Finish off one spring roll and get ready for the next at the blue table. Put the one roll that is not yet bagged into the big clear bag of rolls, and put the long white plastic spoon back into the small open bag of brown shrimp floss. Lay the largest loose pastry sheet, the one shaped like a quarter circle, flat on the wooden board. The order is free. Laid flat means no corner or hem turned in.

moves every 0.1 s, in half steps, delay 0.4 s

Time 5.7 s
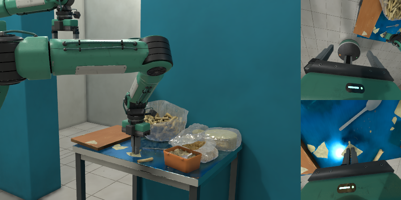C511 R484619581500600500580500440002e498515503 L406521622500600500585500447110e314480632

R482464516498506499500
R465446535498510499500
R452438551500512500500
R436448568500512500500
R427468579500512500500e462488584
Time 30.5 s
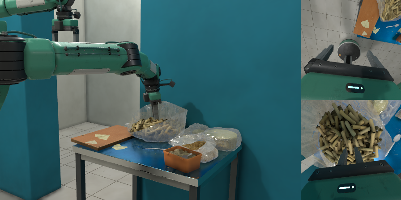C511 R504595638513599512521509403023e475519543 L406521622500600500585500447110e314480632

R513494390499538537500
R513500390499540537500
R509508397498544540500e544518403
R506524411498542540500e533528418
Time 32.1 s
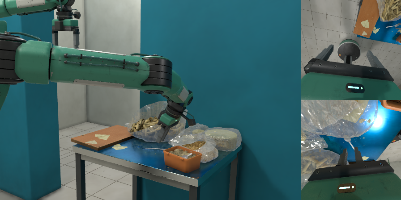C511 R508611593464591519454500411023e498529500 L406521622500600500585500447110e314480632

hold
hold
R497496501
hold
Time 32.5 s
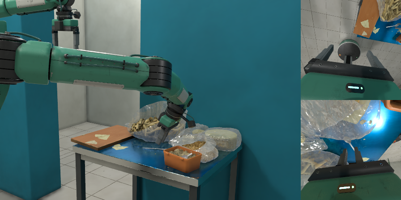C511 R508612593464591519454500411023e498529500 L406521622500600500585500447110e314480632

hold
R497498501
hold
hold
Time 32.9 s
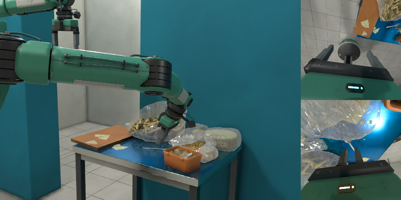C511 R508612593464591519454500411023e498529500 L406521622500600500585500447110e314480632

hold
hold
hold
hold
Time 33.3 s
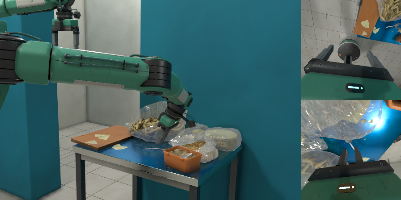C511 R508612593464591519454500411023e498529500 L406521622500600500585500447110e314480632

hold
hold
hold
hold
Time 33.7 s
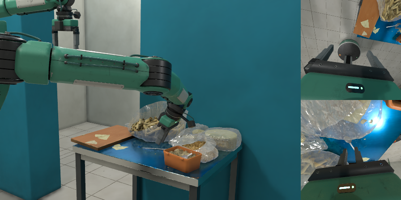C511 R508612593464591519454500411023e498529500 L406521622500600500585500447110e314480632

R490512498500502500504
R483526499500504500500
R485526500500504500500
R488516502
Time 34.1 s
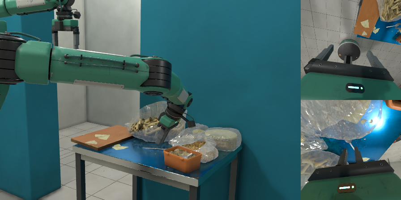C511 R508612593464591519454500411023e498529500 L406521622500600500585500447110e314480632

R491512501501502498500
R493508501
R496504500
hold
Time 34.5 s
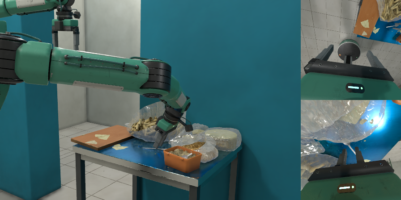C511 R506617594464591520452500412027e498531500 L406521622500600500585500447110e314480632

hold
hold
R498498499500500500479
hold
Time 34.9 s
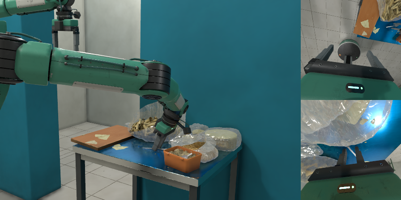C511 R505619594465591520451501413027e498532501 L406521622500600500585500447110e314480632

hold
R496500498
hold
hold
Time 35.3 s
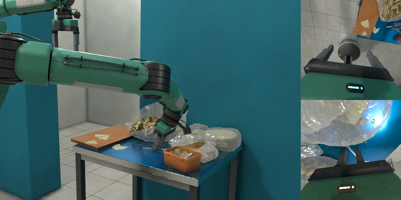C511 R505619594465591520451501413022e498532501 L406521622500600500585500447110e314480632

hold
hold
hold
hold
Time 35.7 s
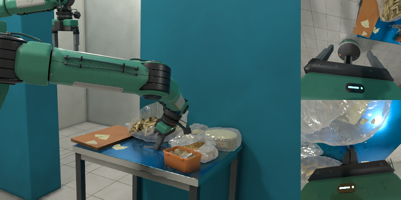C511 R505619594465591520451501413003e498532501 L406521622500600500585500447110e314480632

hold
hold
hold
hold
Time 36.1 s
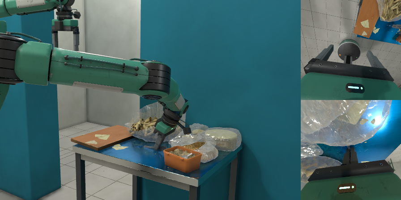C511 R505619594465591520451501413003e498532501 L406521622500600500585500447110e314480632

hold
hold
hold
hold
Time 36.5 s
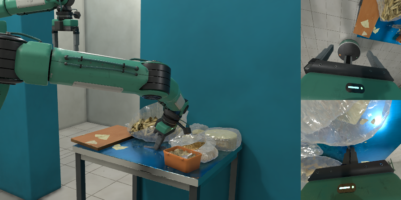C511 R505619594465591520451501413003e498532501 L406521622500600500585500447110e314480632

hold
hold
hold
hold
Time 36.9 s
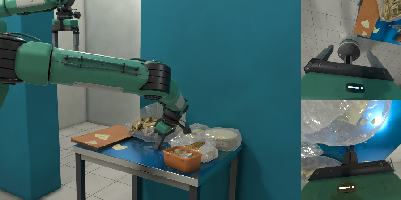C511 R505619594465591520451501413003e498532501 L406521622500600500585500447110e314480632

hold
hold
hold
hold
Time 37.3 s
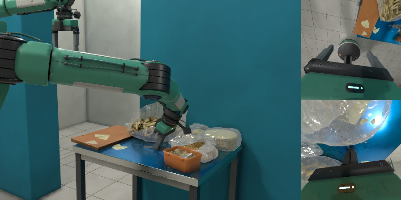C511 R505619594465591520451501413003e498532501 L406521622500600500585500447110e314480632

hold
hold
hold
hold
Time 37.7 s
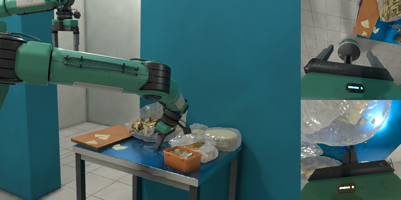C511 R505619594465591520451501413003e498532501 L406521622500600500585500447110e314480632

hold
hold
hold
hold
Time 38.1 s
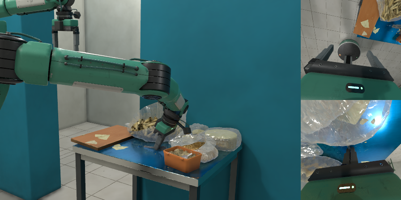C511 R505619594465591520451501413003e498532501 L406521622500600500585500447110e314480632

hold
hold
hold
hold
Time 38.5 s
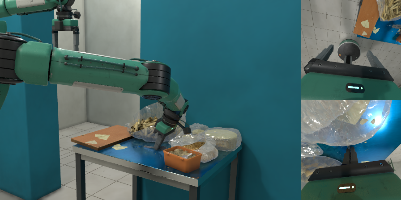C511 R505619594465591520451501413003e498532501 L406521622500600500585500447110e314480632

hold
hold
hold
hold
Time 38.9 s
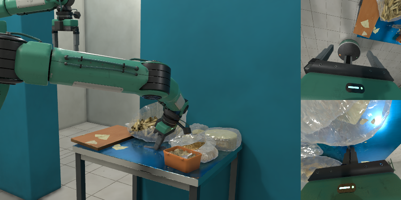C511 R505619594465591520451501413003e498532501 L406521622500600500585500447110e314480632

hold
hold
hold
hold
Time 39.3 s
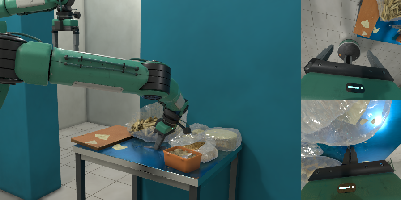C511 R505619594465591520451501413003e498532501 L406521622500600500585500447110e314480632

hold
hold
hold
hold
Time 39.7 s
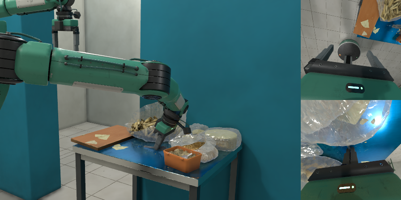C511 R505619594465591520451501413003e498532501 L406521622500600500585500447110e314480632

hold
hold
hold
hold
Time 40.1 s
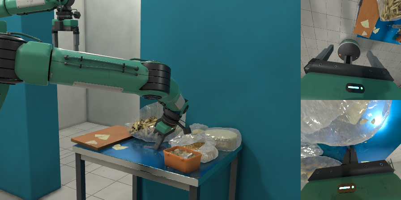C511 R505619594465591520451501413003e498532501 L406521622500600500585500447110e314480632

hold
R496484483e505484493
R496468468500502500500e512476472
R500456459498510499500
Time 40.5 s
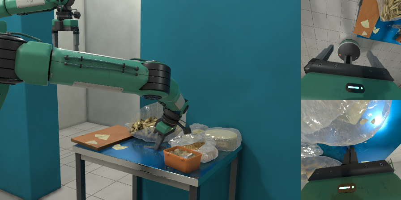C511 R505619594465591520451501413003e498532501 L406521622500600500585500447110e314480632

R504452456498522499500
R510444467496540500500
R516440483492554499500
R520440493492560499500
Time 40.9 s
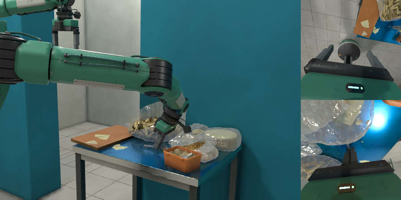C511 R505616591465591520450500413003e499529497 L406521622500600500585500447110e314480632

R524444495492564499500
R529454493492564499500e503464484 Le504504500
R534462493492564499500e499464491
R541470491492564499500
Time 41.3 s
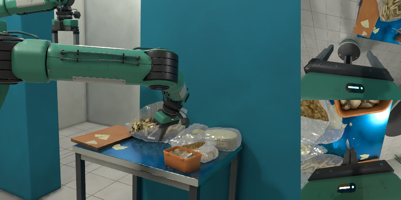C511 R508604584472592526428498430003e502521484 L406521622500600500585500447110e314480632

R547476487492564499500
R555486484493562497500
R562494483493562497500
R566498483493564497500
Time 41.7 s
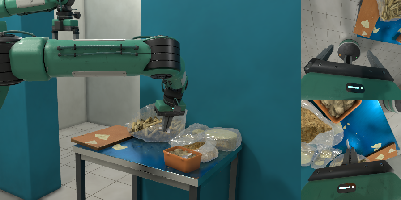C511 R514594583487594531404496472003e502513479 L406521622500600500585500447110e314480632

R565500480492562499500
R554502482494552499500
R541504485494542498500
R531506489497524497500e498500519
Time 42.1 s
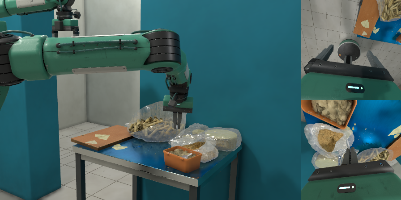C511 R525591580501596529401497514003e502510478 L406521622500600500585500447110e314480632

R523506492e499500517
R512502497
R501498498500500500500
hold
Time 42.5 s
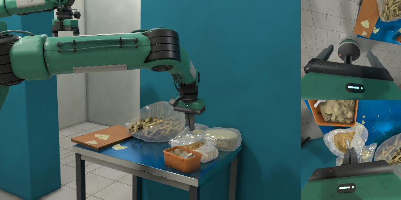C511 R539593576513597520418499557003e502509481 L406521622500600500585500447110e314480632

hold
R498498499
hold
hold
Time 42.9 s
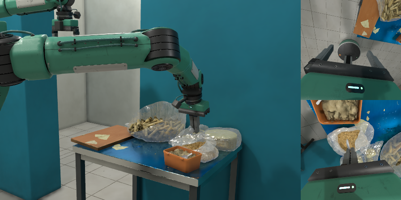C511 R543594575514597519420500560003e502509482 L406521622500600500585500447110e314480632

hold
hold
hold
hold
